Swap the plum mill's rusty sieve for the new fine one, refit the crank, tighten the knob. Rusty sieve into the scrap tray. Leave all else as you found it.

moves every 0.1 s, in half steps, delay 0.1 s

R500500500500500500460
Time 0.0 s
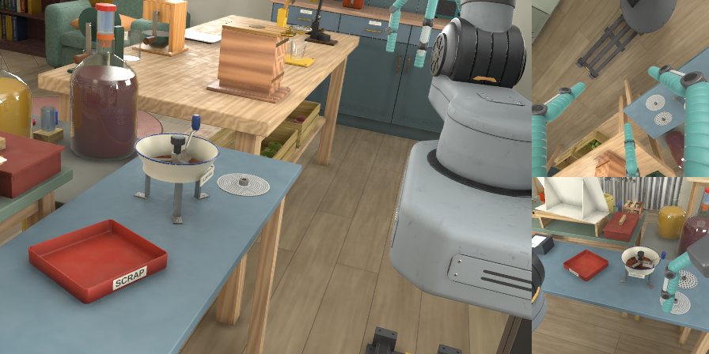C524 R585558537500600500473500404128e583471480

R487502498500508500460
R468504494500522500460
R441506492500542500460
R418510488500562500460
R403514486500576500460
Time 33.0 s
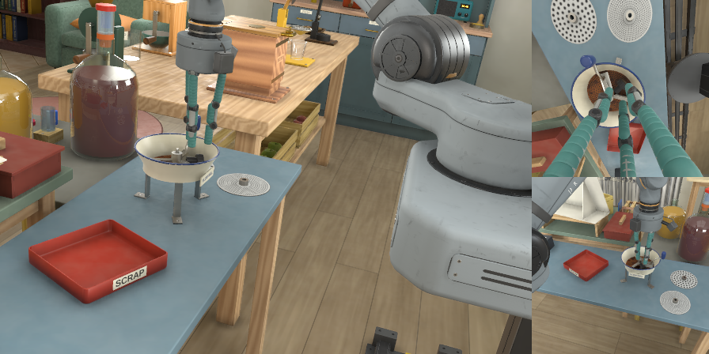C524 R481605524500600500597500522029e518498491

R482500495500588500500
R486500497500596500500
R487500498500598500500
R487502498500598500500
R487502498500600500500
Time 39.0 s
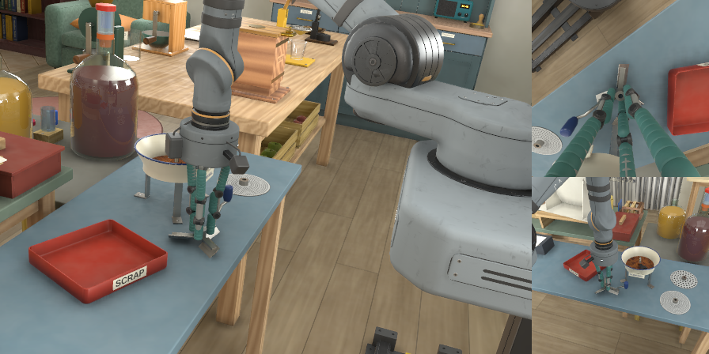C524 R490635486500600500488500401020e500503479

hold
R500500500
hold
hold
hold
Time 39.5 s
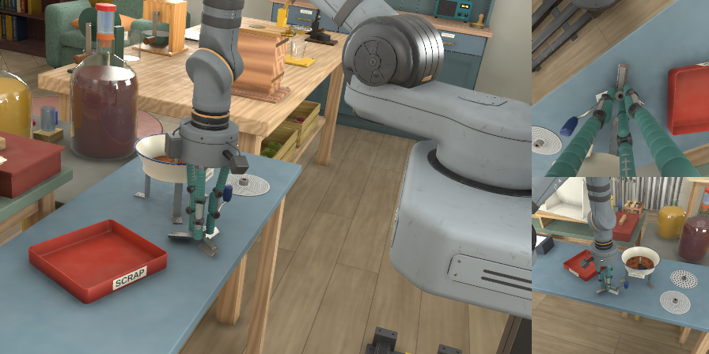C524 R490635486500600500488500401020e500503479

R500500500500500500514
hold
hold
hold
hold
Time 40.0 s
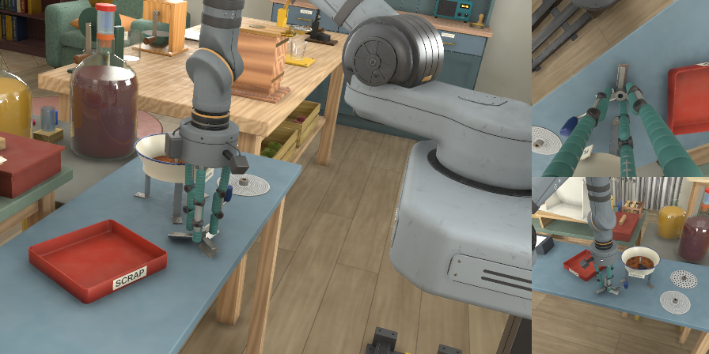C524 R490635486500600500488500401034e500503479

hold
R500494500
R500478500
R500456500
R501432499
R500414503499500499493
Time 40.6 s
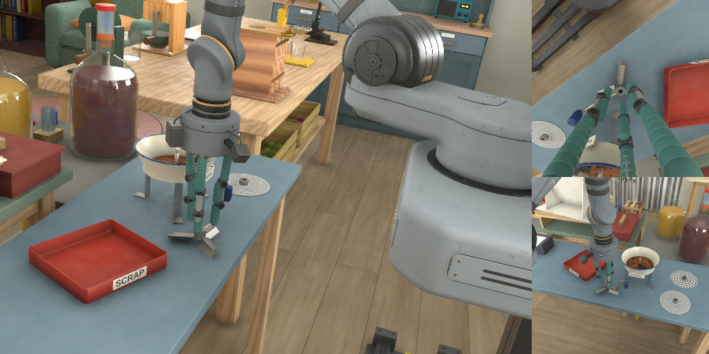C524 R490628487500600501488501401034e502499477

R498408513499502499500
R495410527500504500500
R489418545500506500500
R486430564499506499500
R484448580499506499500
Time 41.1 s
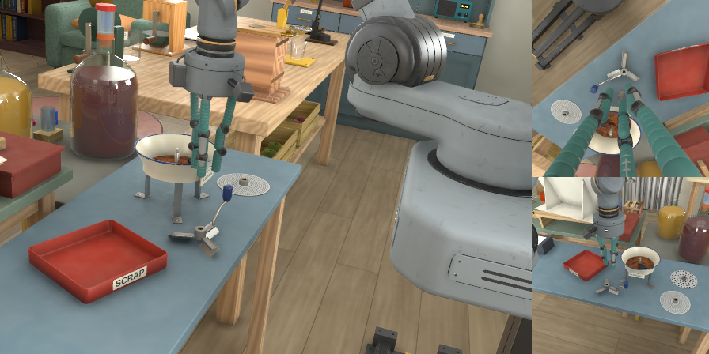C524 R488604494499600500485500401027e515484471

R480466591500506500500
R479484595500506500500
R480500594500506500500
R484518580500506500500
R487530560503504500500
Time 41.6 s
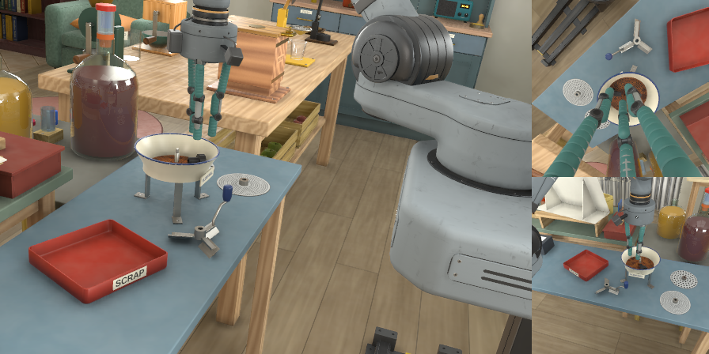C524 R484599518500600499480499402027e517489482

R493536534
R495530513
R497516503501500501500
hold
R500500500
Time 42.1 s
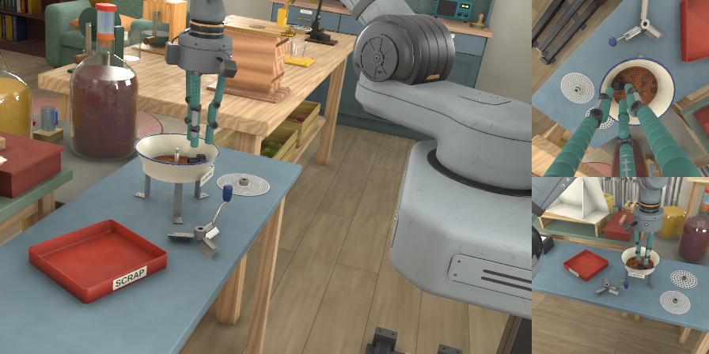C524 R482606524500600500478500402027e514497489

hold
hold
R500502500501500499500
R500506500503498494500
R500510500505494490500
R500512500505492487500
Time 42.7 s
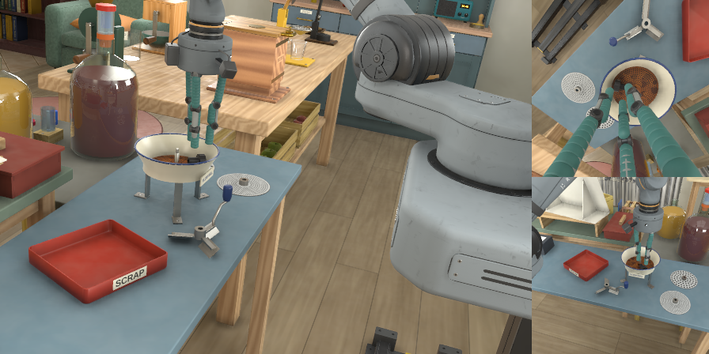C524 R482606524502600501479501402027e514497489

R503512500503494489500
R503512500503494489500
R501510501505494487500
R500510500506494489500
R500510500505494493500
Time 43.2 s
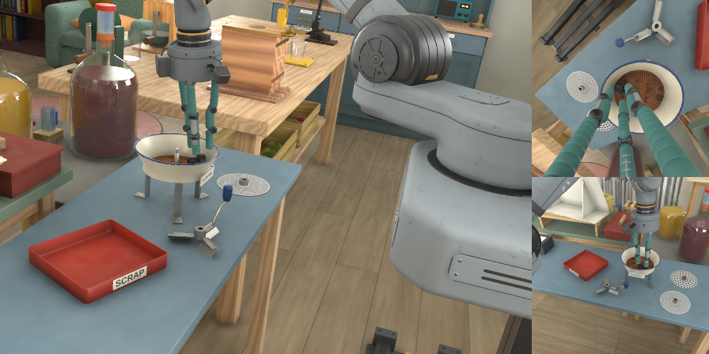C524 R483609524513599505485507401027e508502487

R501512499
R500512500
R500512500
R496508498
R492504497
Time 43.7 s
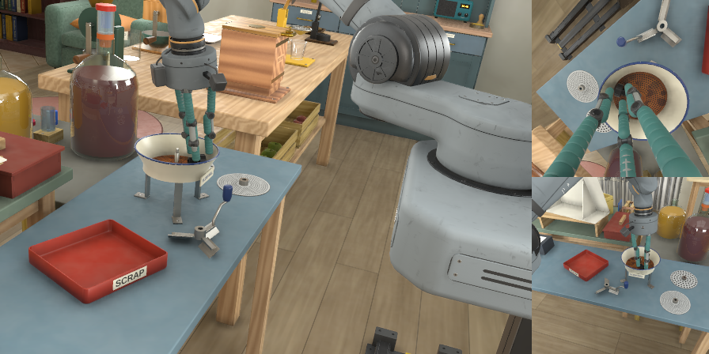C524 R483612524516599507488509401027e506504487

R490500495
R489500494
R490500495
hold
hold
